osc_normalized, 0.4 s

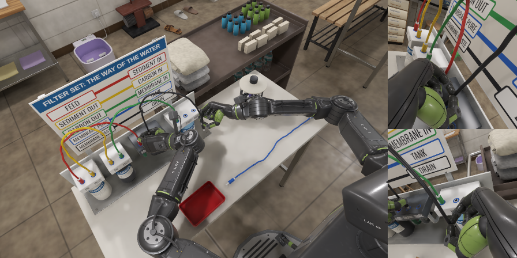R 602 -3 200, 15 84 -52, 99 -17 1, 0, tips 17 35 108, 19 50 109, 7 45 62, -10 43 56, -22 42 51. L 697 178 208, 87 -13 -48, -14 -99 2, 0, tips 17 -35 107, 19 -50 108, 7 -45 62, -11 -44 56, -22 -42 51. Base. Camera 151 310 947, 49 -30 -82, -61 -79 -7

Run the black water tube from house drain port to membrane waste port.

[-0.004, -0.002, 0.002, 0.000, 0.000, 0.000, 0.99, 0.000, 0.000, 0.000, 0.000, 0.000, 0.000, 0.000, 0.000, 0.000, 0.000, 0.000, 0.000, 0.000, 0.000, 0.000, -0.009, 0.002, -0.146, 0.000, 0.000, 0.000, 0.99, 0.003, -0.038, -0.037, 0.006, 0.035, -0.039, 0.000, 0.000, 0.000, 0.000, 0.000, 0.000, 0.000, 0.000, 0.000, 0.000, 0.000, 0.000]
